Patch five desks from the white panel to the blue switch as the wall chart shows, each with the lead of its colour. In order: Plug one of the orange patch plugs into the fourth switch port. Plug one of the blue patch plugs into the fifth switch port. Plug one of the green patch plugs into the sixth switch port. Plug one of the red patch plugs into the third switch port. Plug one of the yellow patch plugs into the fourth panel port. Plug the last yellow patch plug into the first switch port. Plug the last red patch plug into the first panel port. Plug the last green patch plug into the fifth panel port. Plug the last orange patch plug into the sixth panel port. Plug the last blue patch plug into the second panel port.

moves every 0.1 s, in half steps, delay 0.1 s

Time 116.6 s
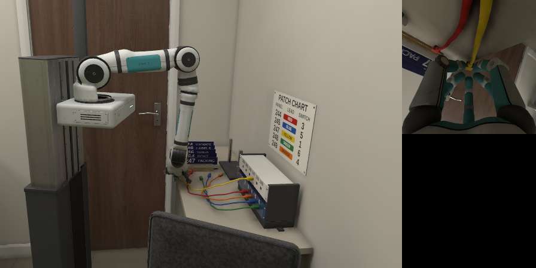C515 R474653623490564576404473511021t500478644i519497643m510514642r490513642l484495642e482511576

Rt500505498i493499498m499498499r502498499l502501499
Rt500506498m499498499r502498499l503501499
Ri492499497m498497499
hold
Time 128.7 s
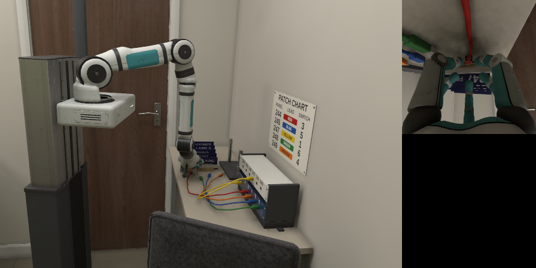C515 R493651635512571569452443567046t500469647i529491647m518525647r482525647l471490646e476504586

R498506502t500505500m497496500
R498502498t500505500i495501500m497495500r503496500l504502500
Rt500504500i496501500r502496500l504502500
Rt500504499i495501498m497496498r503496498l504502499
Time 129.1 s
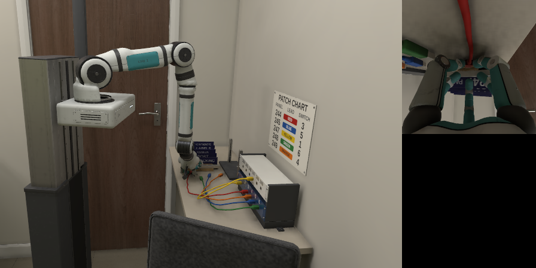C515 R493653636512571570452443567035t500475647i524492647m515521647r485521647l475492646e476507587

Rt500507497i489503495m494491495r506491495l509503496
Rt500510494i485504492m491488492r508488492l513504493
Rt500508496i489502495m494492495r506492495l509503495
Rt500507497i490501496r503496498l506502498
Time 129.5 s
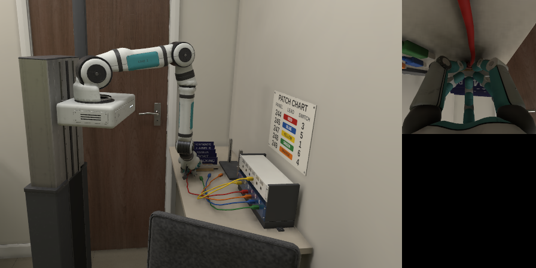C515 R493653636512571569452443567017t500479645i519498644m508511641r491512641l485495642e476507587

Rt500508497i489499496m497497499r503497499l504501499
Ri488498495m497497498l504501498
R498482498t500508496i488498495m497496498r503496498l504501498
R499456494500502500500t500508496i488497495m497496498r503496498l504502498
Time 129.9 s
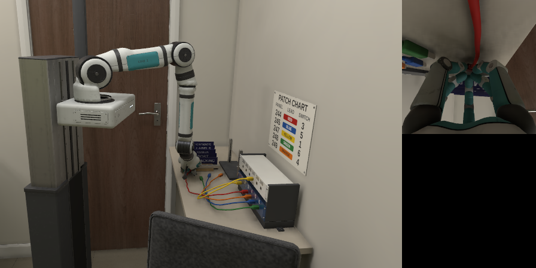C515 R493653636512571569452443567011t500482644i517501643m506508640r493509641l489496640e476507587

R502434478498510496500
R506422458497522494500
R512424439495532493500
R516436423495536491500
